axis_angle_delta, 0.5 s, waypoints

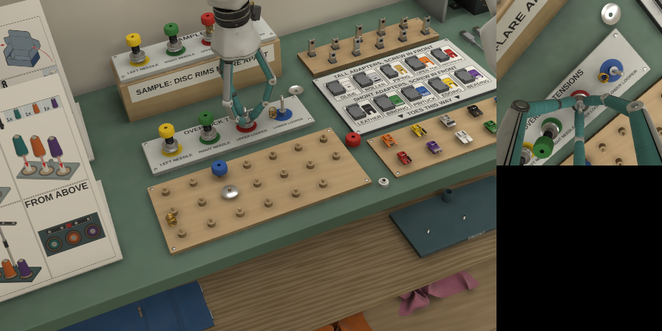R 246 -732 29, 0 0 -100, -39 92 0, 13, tips 0 -12 199, 12 7 199, -11 7 199. Base. Camera 368 112 732, -10 -71 -70, -97 22 -9

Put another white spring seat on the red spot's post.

position: 0.0 0.0 -0.1; rotation: 0.49 0.64 -0.59 0.2; gripper: 2.1; thumb: 0.0 -0.3 0.0; index: 0.4 0.2 0.0; middle: -0.4 0.2 0.0
base: 0.0 0.0 0.0
